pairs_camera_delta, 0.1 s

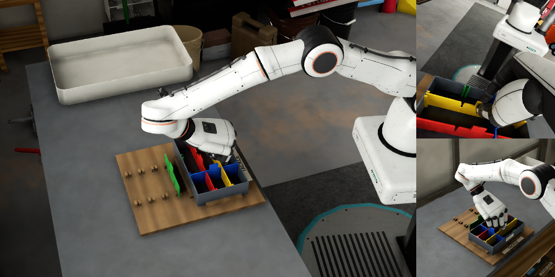R 25 43 1572, 7 54 84, 98 -18 4, 0, tips 22 58 176, 24 76 178, 9 64 89, -14 61 79, -31 59 72. Base. Camera 1175, 0 -74 -68

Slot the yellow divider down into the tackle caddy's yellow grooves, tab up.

position x=+0 y=+2 z=+3 rotation rx=-0.1 ry=-0.1 rz=+0.1 thumb thumb_x=+5 thumb_y=+30 thumb_z=-13 index index_x=+5 index_y=-29 index_z=-14 middle middle_x=+0 middle_y=+0 middle_z=+0 ring ring_x=-1 ring_y=+0 ring_z=+0 little little_x=+1 little_y=+0 little_z=+0 | base forward=+0 left=+0 turn_left=+0.0
